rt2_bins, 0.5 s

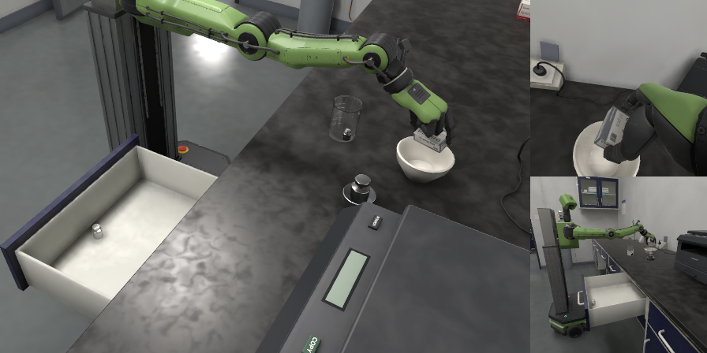R 846 -181 331, 29 25 -93, 90 -40 17, 41, tips 15 10 124, 15 88 126, 7 44 63, -10 43 56. Camera 867 -1163 981, -29 69 -67, 90 44 7

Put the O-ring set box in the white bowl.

0 128 129 115 128 128 128 185 128 128 128 128 128 128 128 128 128 128 128 128
